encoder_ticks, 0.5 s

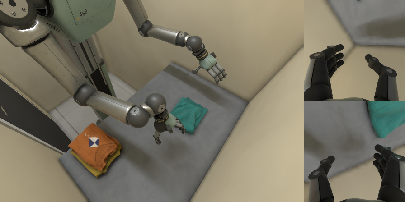R joints 14 -1 0 93 -69 -89 11, 565 -147 135, 31 4 -95, 49 85 20, 102, tips 0 -62 146, 23 58 147, 0 58 147, -23 58 147. L joints 6 19 -10 103 -9 -60 -13, 646 273 186, 71 6 -70, -56 66 -51, 56, tips 0 38 145, 23 -36 147, 0 -36 146, -23 -36 146. Torso joints 907. Base. Camera 632 -407 785, -30 49 -82, 86 51 -2
2210,2038,2048,3111,1266,1041,2169,102,0,-62,146,23,58,147,0,58,147,-23,58,147,2111,2267,1933,3215,1945,1363,1898,56,0,38,145,23,-36,147,0,-36,146,-23,-36,146,907,0,0,2048

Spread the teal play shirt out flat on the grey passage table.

2247,2024,2002,3036,1258,1062,2128,70,0,-48,145,23,38,147,0,40,147,-23,41,147,2111,2267,1933,3215,1945,1363,1898,56,0,37,145,23,-35,147,0,-36,147,-23,-36,146,907,0,0,2048
